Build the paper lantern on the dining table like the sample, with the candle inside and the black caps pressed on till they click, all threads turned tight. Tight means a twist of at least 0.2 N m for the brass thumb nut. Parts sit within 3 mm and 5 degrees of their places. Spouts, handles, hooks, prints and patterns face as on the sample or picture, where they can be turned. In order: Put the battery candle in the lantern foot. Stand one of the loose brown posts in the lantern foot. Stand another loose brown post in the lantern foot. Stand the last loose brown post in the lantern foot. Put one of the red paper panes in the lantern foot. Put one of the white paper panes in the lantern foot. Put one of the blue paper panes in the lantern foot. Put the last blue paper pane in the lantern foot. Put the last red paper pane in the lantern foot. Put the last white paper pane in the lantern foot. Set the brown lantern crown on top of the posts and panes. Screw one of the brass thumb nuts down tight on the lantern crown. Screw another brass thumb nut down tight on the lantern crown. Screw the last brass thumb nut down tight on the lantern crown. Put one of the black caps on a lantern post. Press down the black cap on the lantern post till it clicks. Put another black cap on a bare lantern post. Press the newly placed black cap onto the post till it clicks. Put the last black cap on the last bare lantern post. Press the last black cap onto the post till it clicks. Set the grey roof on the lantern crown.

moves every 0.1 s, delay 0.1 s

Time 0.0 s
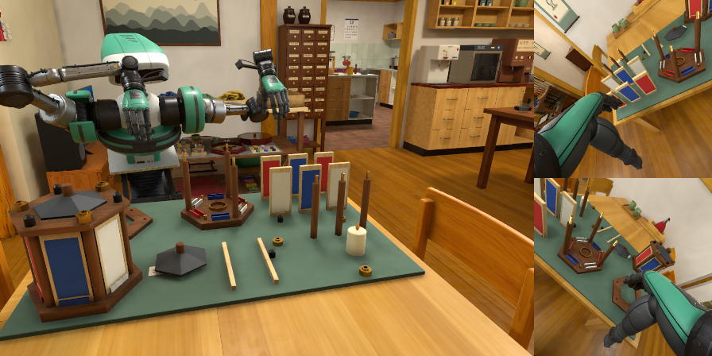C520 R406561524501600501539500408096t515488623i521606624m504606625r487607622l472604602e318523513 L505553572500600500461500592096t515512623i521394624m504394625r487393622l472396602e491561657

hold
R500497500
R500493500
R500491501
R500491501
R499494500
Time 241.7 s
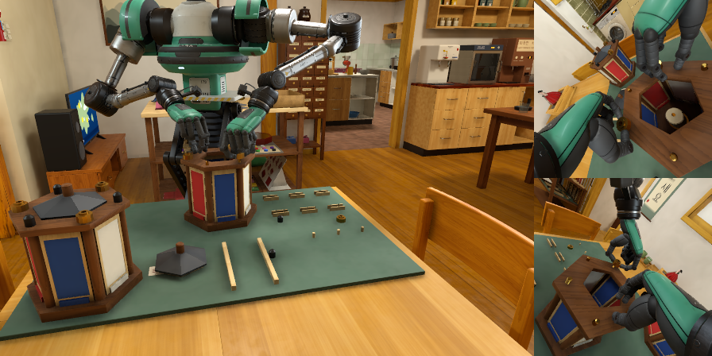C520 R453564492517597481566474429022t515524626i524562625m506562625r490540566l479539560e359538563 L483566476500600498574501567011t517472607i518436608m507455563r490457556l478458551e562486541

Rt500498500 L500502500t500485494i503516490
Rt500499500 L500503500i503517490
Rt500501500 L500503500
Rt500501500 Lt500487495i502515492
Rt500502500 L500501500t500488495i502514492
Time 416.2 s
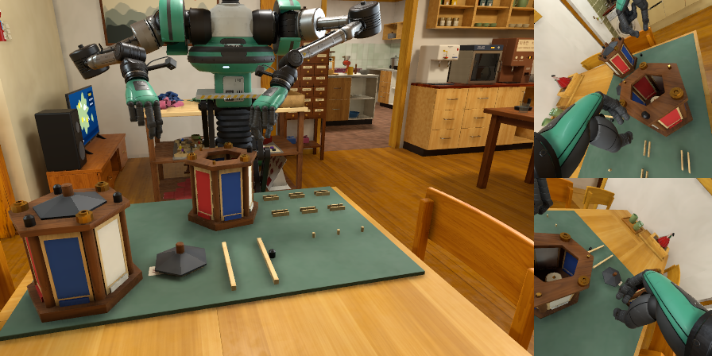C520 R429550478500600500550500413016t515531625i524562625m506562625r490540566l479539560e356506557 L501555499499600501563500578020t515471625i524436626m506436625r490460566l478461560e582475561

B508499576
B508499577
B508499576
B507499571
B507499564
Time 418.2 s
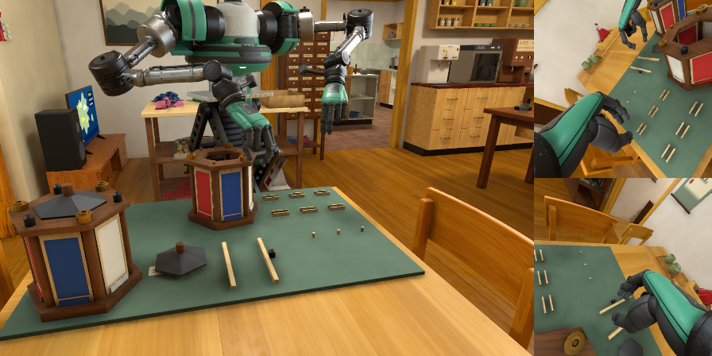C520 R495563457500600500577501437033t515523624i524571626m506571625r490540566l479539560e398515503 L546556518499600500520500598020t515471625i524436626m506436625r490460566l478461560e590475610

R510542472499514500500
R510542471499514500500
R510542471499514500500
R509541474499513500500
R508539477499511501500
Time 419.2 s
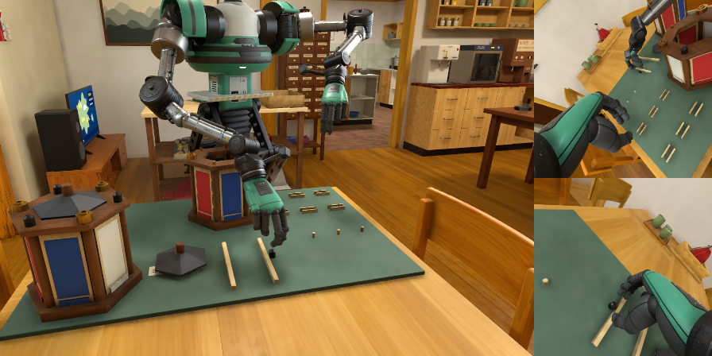C520 R502603434499600500548500412035t515522624i524571626m506572625r490540566l479539560e428531506 L546556518499600500520500598020t515471625i524436626m506436625r490460566l478461560e590475610

hold
hold
hold
hold
R500506500499499500500
R500512500
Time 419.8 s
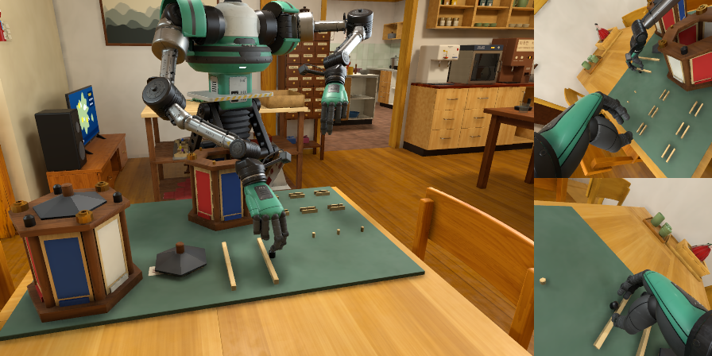C520 R502605434499600500547500412035t515522624i524571626m506572625r490540566l479539560e429531506 L546556518499600500520500598020t515471625i524436626m506436625r490460566l478461560e590475610

R500514501
R501513500
R500508500
hold
Rt502502500
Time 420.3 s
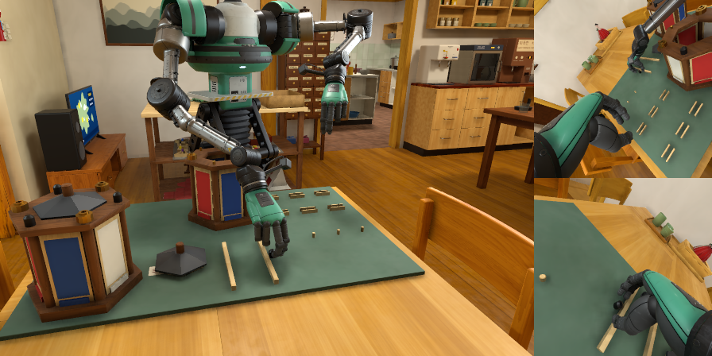C520 R503609434499600499548499412036t514520624i524571626m506572625r490540566l479539560e432531507 L546555518499600500520500598020t515471625i524436626m506436625r490460566l478461560e590475610

Rt502502501
hold
Rt502503501
Rt502500500i497495500m498494500
Ri498493499m498492498
Rt503512500i499491498m498491497
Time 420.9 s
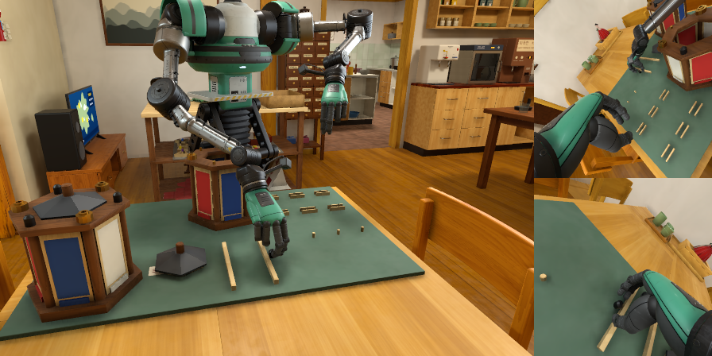C520 R503609434498600499548500412034t514521625i523571626m506571625r490540566l479539560e432531507 L546555518499600500520500598020t515471625i524436626m506436625r490460566l478461560e590475610

Rt502510501i500491497m499491496
Ri500492498m500492497
Ri499493498m500493497
Ri499494499m501493498
Ri499493498m501493498
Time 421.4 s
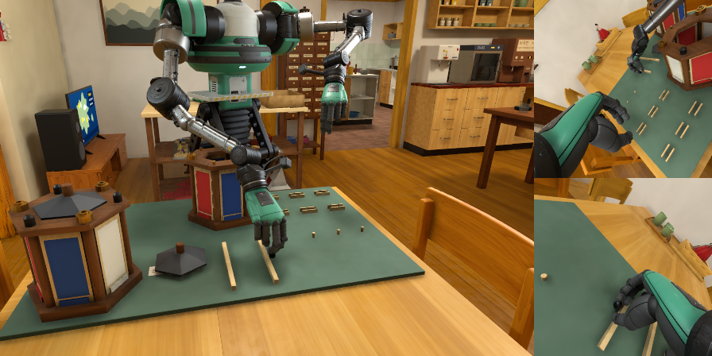C520 R503609434498600499548500412019t514523626i522557622m504557621r490540566l479539560e432531507 L546555518499600500520500598020t515471625i524436626m506436625r490460566l478461560e590475610

Ri500493498m500494498
Ri500493497m500493497
Ri500493497m500494497
Ri499495498
hold
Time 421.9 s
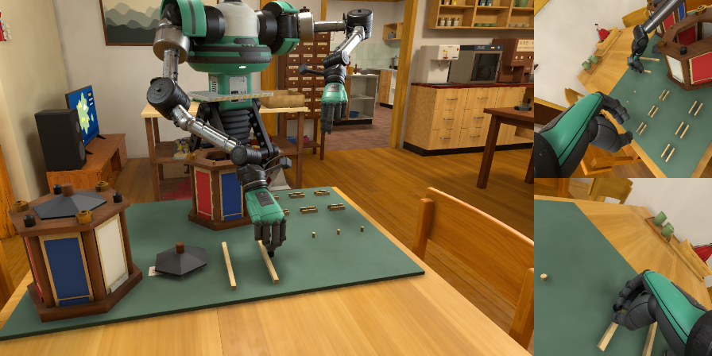C520 R503609434498600499547500412008t514523626i521546619m505546617r490540566l479539560e432531507 L546555518499600500520500598020t515471625i524436626m506436625r490460566l478461560e590475610

R498508500t501509498i503518507m501517509
R498501500499502500500t502504497i504524507m502524509
R498494500499504500500t502500497i503524505m502524507
R499492500499506499500t501495499m502521505
R499494500500508499500t500495501m501515503
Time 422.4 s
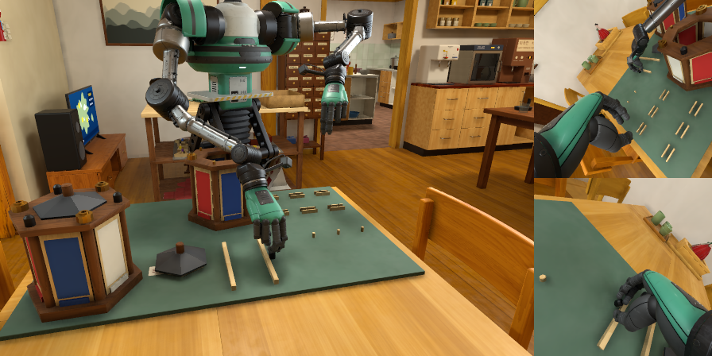C520 R502608434498600499545500411022t515528624i524566625m506563623r490540566l479539560e431532507 L546556518499600500520500598020t515471625i524436626m506436625r490460566l478461560e590475610

R499496500500509500500m500503500
R499496500499509500500m499498500
R499496500499509500500
R499497500500508500500m500498500
R499498500500507500500m500499500
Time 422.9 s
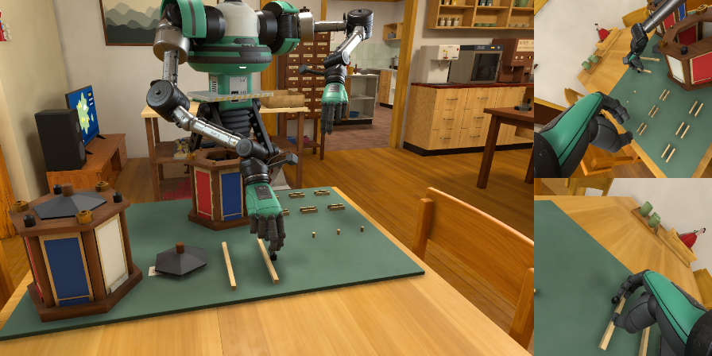C520 R502605434499600498531499405035t515522625i523571625m506573626r490540566l479539560e431533509 L546555518499600500520500598020t515471625i524436626m506436625r490460566l478461560e590475610

R499498500500506500500
hold
hold
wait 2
Rt500496501i500505502m500496498
Rt500486502i498516503m499483486
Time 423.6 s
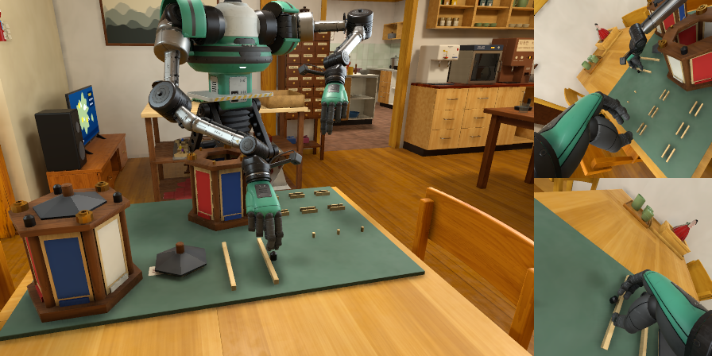C520 R501605434499600498523499403034t515522625i523571625m506572626r490540566l479539560e432534509 L546556518499600500520500598020t515471625i524436626m506436625r490460566l478461560e590475610

Rt500474500i496527500m499474469
Rt500471498i493527497m500477460
Rt500479497i494518496m501490469
Rm501498481
Ri498502499m501500491
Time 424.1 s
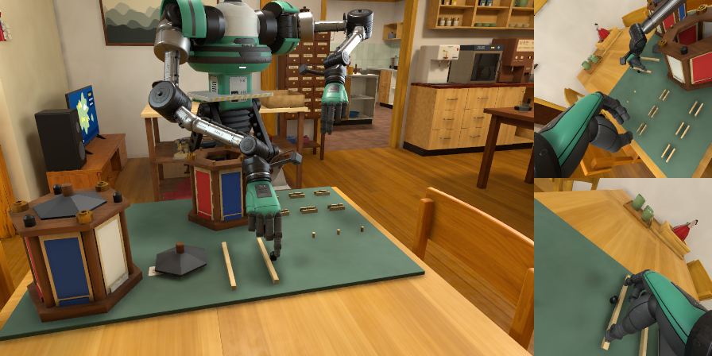C520 R501605434499600498523499403067t515491624i517604625m506543584r490540566l479539560e432534509 L546556518499600500520500598020t515471625i524436626m506436625r490460566l478461560e590475610

Rm500500495
R500500500t500506501i499498501
R501500499t500512501i500492501
R502501497t500515501i500487502
R502502496t500513500i500488500
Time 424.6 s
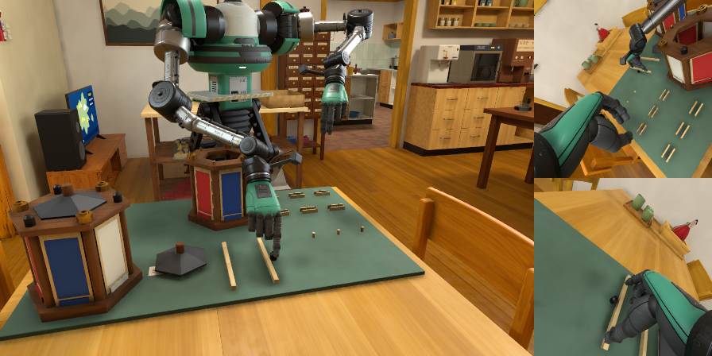C520 R502605434499600498523499403063t515494624i515602625m506544575r490540566l479539560e433533509 L546556518499600500520500598020t515471625i524436626m506436625r490460566l478461560e590475610

R502502496501500500500t500512500
R502502496t500513500i500493499
R502501495t500514500i500489500
R502502495t500512500i500487500
R502502496t500508500i500488500
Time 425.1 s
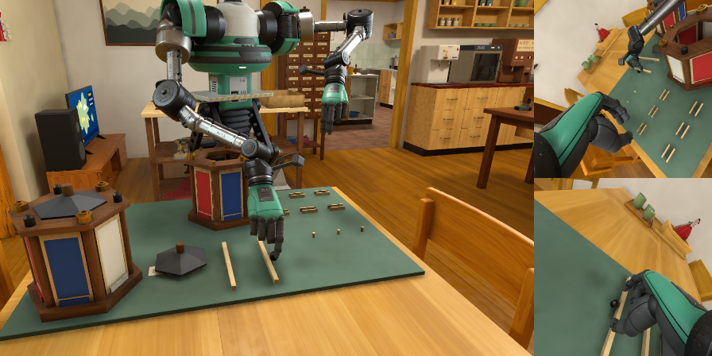C520 R503606431499600499523500403034t515515624i515585625m506544575r490540566l479539560e436532508 L546556518499600500520500598020t515471625i524436626m506436625r490460566l478461560e590475610

R502501497t500501500i500490500
R500501498t500501500i500495500
R500502500t500499500i500499500
R500503500t500505499i500495499m500500499r500500499l500500499
R500503500t500502500i500498500m501500500r499500500l499500500
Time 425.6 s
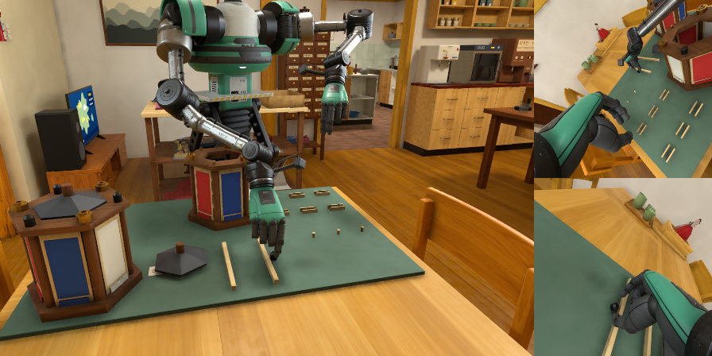C520 R503607430499600499523500403021t515522625i515572625m506544574r490540566l479539560e438532508 L546556518499600500520500598020t515471625i524436626m506436625r490460566l478461560e590475610

R500503500t500505499i500495499m500500499r500500499l500500499
R500503500t501510498i501490498m500500497r500500497l500500498
R500503500t500499500i500501500m500500501r500500501l501500500
R500502500r500500501l500500501
R500502501m500500502
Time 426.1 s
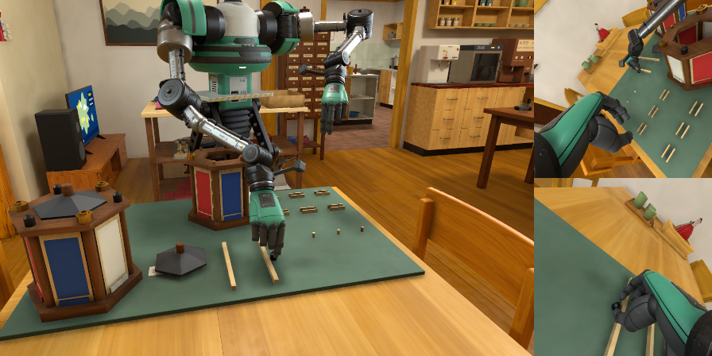C520 R503609430498600499523500403009t516530623i516564624m506543572r490540564l479539558e439532508 L546556518499600500520500598020t515471625i524436626m506436625r490460566l478461560e590475610

R500503500
R500503500
R500502500
R499502500
R499502500
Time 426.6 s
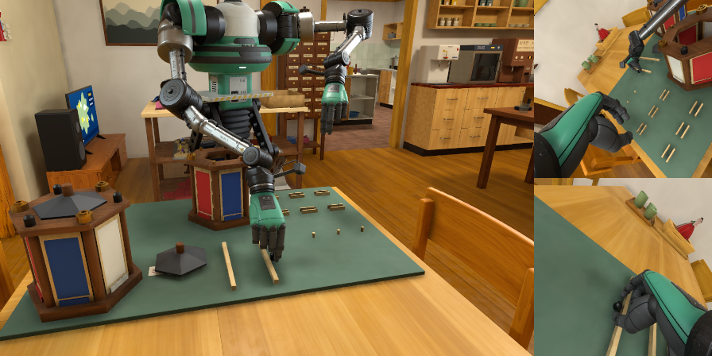C520 R503610430499600499523500403018t515524624i515570625m506543574r490540566l478539560e440532508 L546556518499600500520500598020t515471625i524436626m506436625r490460566l478461560e590475610

R500502500
hold
R500501500
R500501500
hold
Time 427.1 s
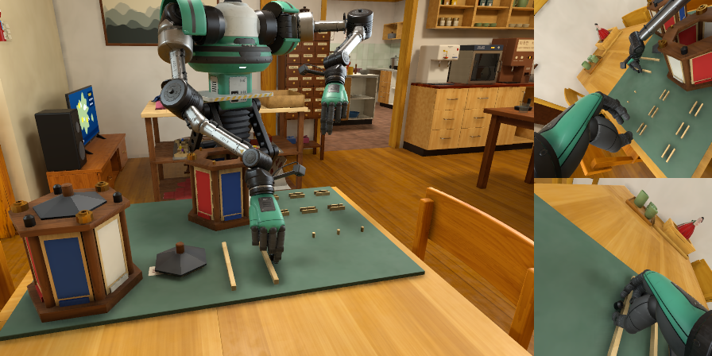C520 R503611430498600499523500403018t515524624i515570625m506543574r490540566l478539560e441532508 L546556518499600500520500598020t515471625i524436626m506436625r490460566l478461560e590475610

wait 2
Rt500503500i500499500
Rt500509500i500493500
Rt500511500i500490500
Rt500509500i500490500
Rt500502499i500498499
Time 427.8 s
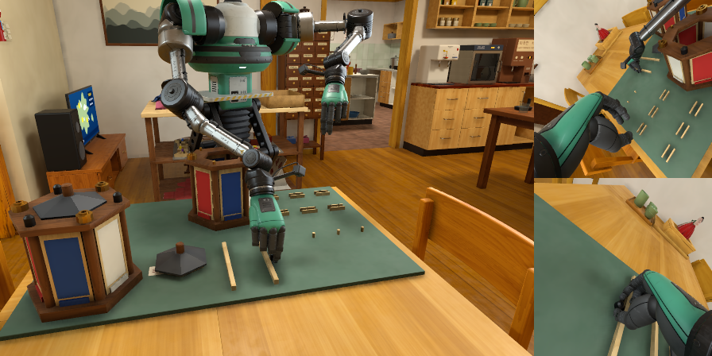C520 R503612430499600499523500403005t515533624i515563625m506543574r490540566l478539560e441532508 L546556518499600500520500598020t515471625i524436626m506436625r490460566l478461560e590475610

Rt501507498i501493498m500500498r500500498l500500498
Rt501514495i502488495m500500497r500500497l501500497
Rt501516495i502486495m500500497
Ri502486495m500500497r500500497l501501497
Rt502515495m500500497r500500497
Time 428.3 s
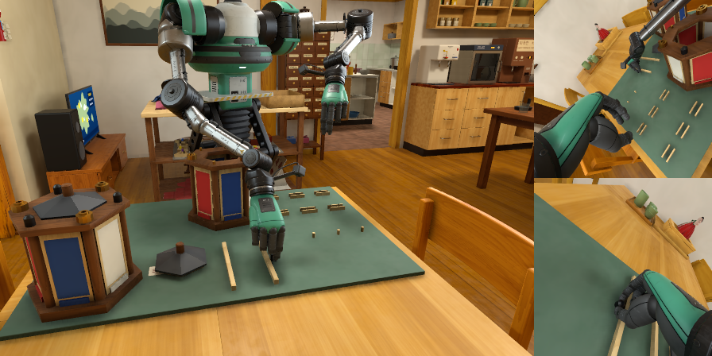C520 R503612430498600499523500403002t515535624i516560624m507544571r490540563l479539557e441532508 L546556518499600500520500598020t515471625i524436626m506436625r490460566l478461560e590475610

Rm500500497l500500498
Rm500500497r500500497l500500498
hold
Rm500500497r500501497l500501498
hold
Rm500500497l500501498
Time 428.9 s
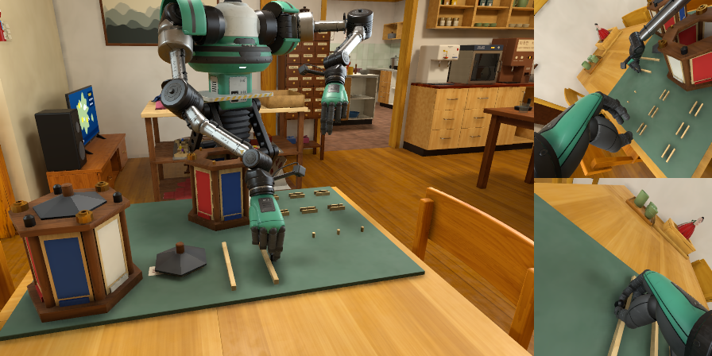C520 R503612430498600499523500403002t515535624i516560624m507544566r490541558l479541553e441532508 L546556518499600500520500598020t515471625i524436626m506436625r490460566l478461560e590475610

Rr499501499
hold
Rm500501498r500501499
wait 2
R500493501
R500485501e488498496
R497478503500497500500
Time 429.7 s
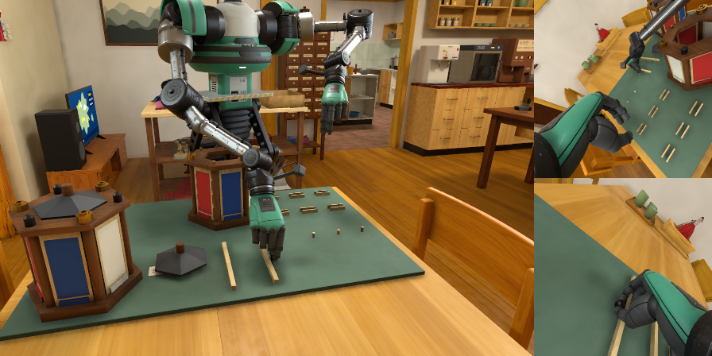C520 R503611430499600499523500403003t515535624i516560624m507545562r490542556l478541551e440532508 L546556518499600500520500598020t515471625i524436626m506436625r490460566l478461560e590475610

R493472507501494500500
R486467514501491500500
R480463520500488499500
R475463526500485500500
R473464529501484500500
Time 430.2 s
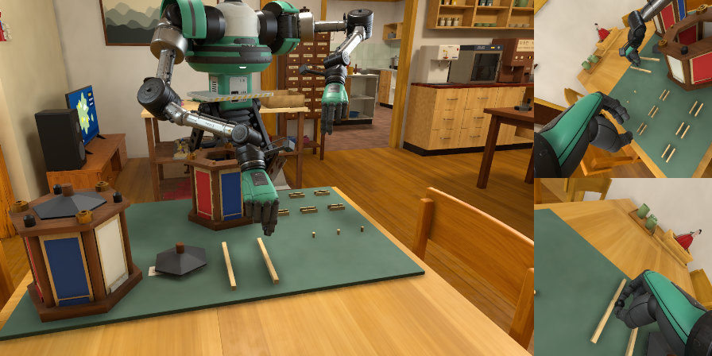C520 R499595435499600499534499406003t515535624i516560624m507545562r490542556l478541551e422531507 L546556517499600500520500598020t515471625i524436626m506436625r490460566l478461560e590475610

R473465529501483500500
R473466529501482500500
R473466529501482500500
R473465529501483500500e454455498
R473465529501483500500
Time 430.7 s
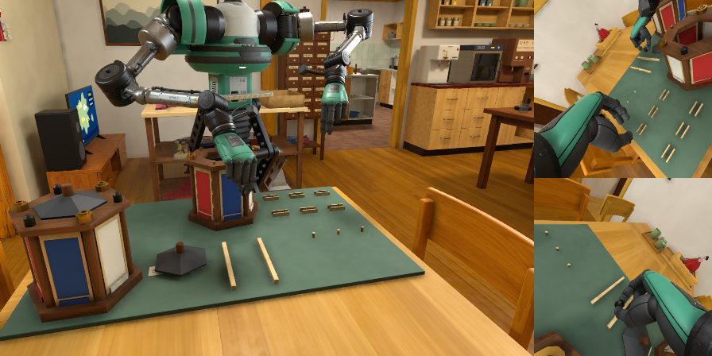C520 R485577451499600499561499421003t515535624i516560624m507545562r490542556l478541551e395519508 L546556518499600500520500598020t515471625i524436626m506436625r490460566l478461560e590475611

R473466529501483500500
R473468528501485500500
R475471526501487500500
R479482523501490500500
R483494518501492500500
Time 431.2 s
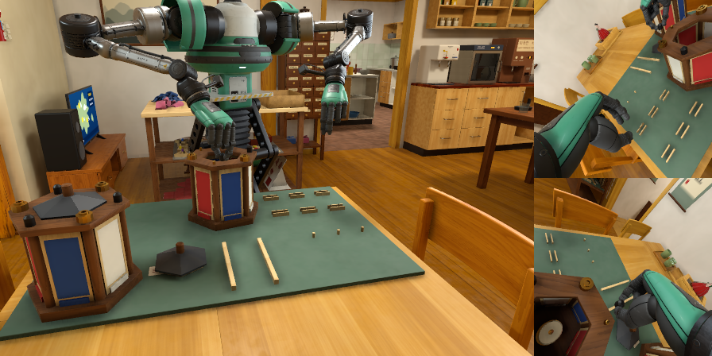C520 R471559466499600499581500441003t515535624i516560624m507545562r490542556l478541551e376484507 L546556518499600500520500598020t515471625i524436626m506436625r490460566l478461560e590475610

R490504510
R496509504501498500500
R499507500
hold
hold
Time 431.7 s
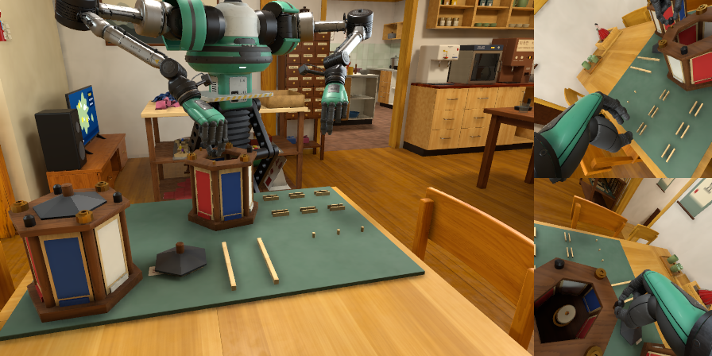C520 R467560471499600500585501448003t515535624i516560624m507545562r490542556l478541551e376472508 L546556518499600500520500598020t515471625i524436626m506436625r490460566l478461560e590475610

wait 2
R500500500
hold
R500502500
R499504499
R499505499
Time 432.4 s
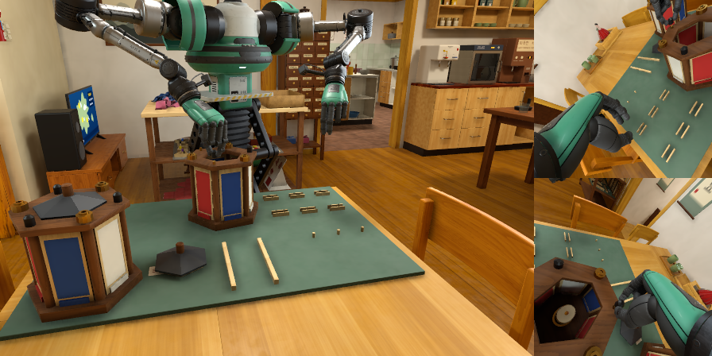C520 R467561471499600500585501448003t515535624i516560624m507545562r490542556l478541551e376472508 L546556518499600500520500598020t515471625i524436626m506436625r490460566l478461560e590475610

R500505500499500500500
R500505500
R500505500
R499505500
R500505500
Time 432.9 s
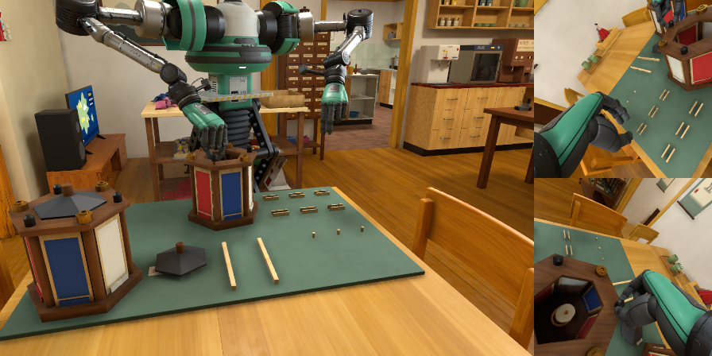C520 R467563471499600499585500448002t515535624i516560624m507545562r490542556l478541551e376475508 L546556518499600500520500598020t515471625i524436626m506436625r490460566l478461560e590475610

R500504500
R500501500
hold
hold
hold
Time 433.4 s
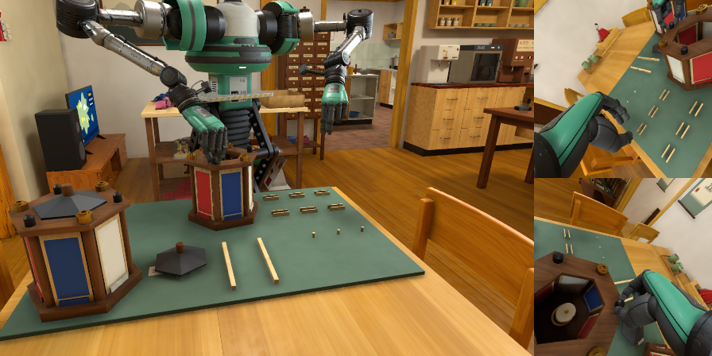C520 R466565471499600499585500448002t515535624i516560624m507545562r490542556l478541551e376476508 L546556518499600500520500598020t515471625i524436626m506436625r490460566l478461560e590475610

Rt502511496i502490497r499501499
R500499500t501504499i501497499r500501500
Rt500499500i500501500r500499500
R500498500t500499500r500499500
R500494501t500499500i500501500
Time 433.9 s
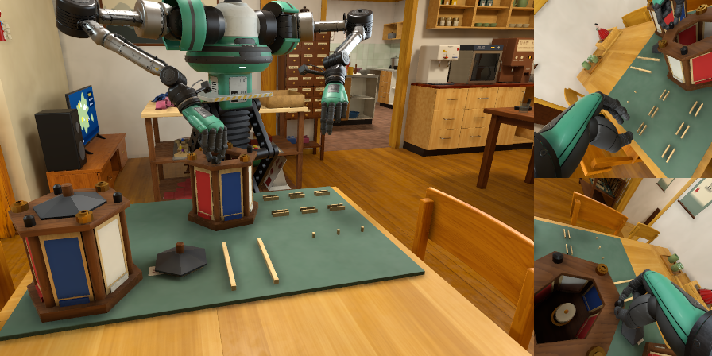C520 R466565471499600499585500448004t515534624i516562625m507545562r490542556l478541551e376476508 L546556518499600500520500598020t515471625i524436626m506436625r490460566l478461560e590475610

R501489500t500499500
R504487498
R508488495501500500500
R510493493
R510498492
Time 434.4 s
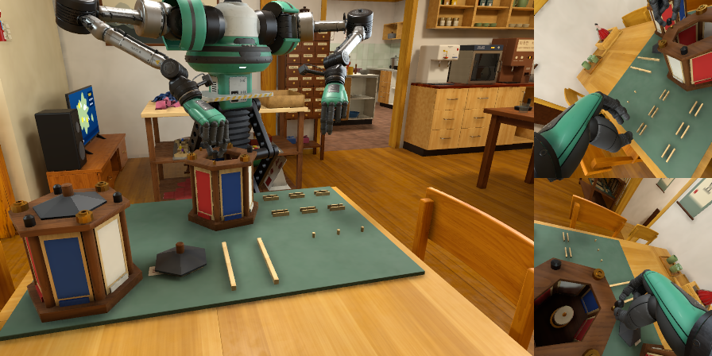C520 R468560470499600500585501448006t515533624i516563625m507545562r490542556l478541551e376474508 L546556518499600500520500598020t515471625i524436626m506436625r490460566l478461560e590475610

R506500495
hold
hold
hold
hold
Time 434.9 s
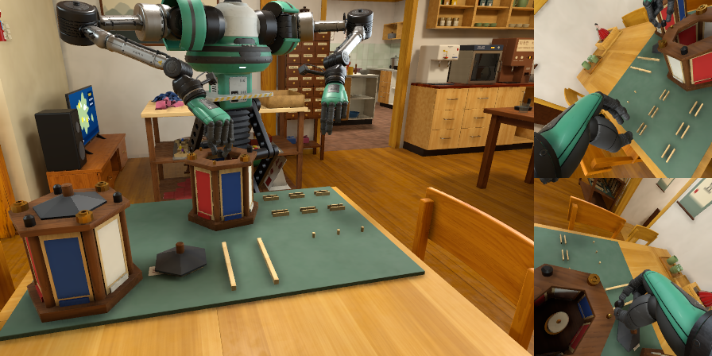C520 R471559468499600500585501448006t515533624i516563625m507545562r490542556l478541551e376481507 L546556518499600500520500598020t515471625i524436626m506436625r490460566l478461560e590475610

Rt500501501i499500501m499499512r500499510l501498508
Rt500503501i500498501
R500499500i500497500
Rt500501500i500496500
Rt501507498i501492498m501500500r500500499
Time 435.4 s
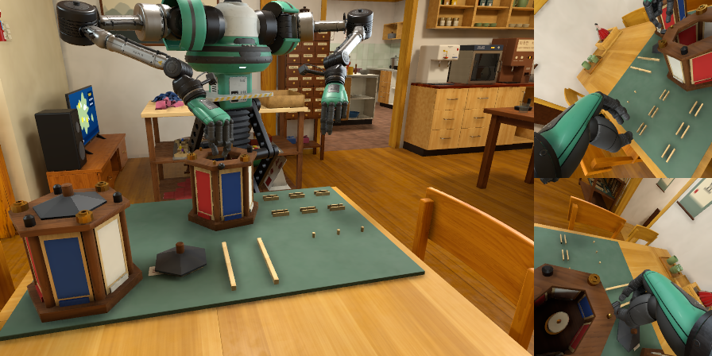C520 R471559468499600500585501448003t515535625i516562626m506544573r490540566l479539559e376481507 L546556518499600500520500598020t515471625i524436626m506436625r490460566l478461560e590475610

Rt500501500i500498500m500500501r500499500
Rt500504499i500497499m500499500
Rt500508497i501493497m500500498r500500498l500500498
Rt500498500i500501500m500500499r500501500l500500501
Rt499496501m500500501r500500501l500500501
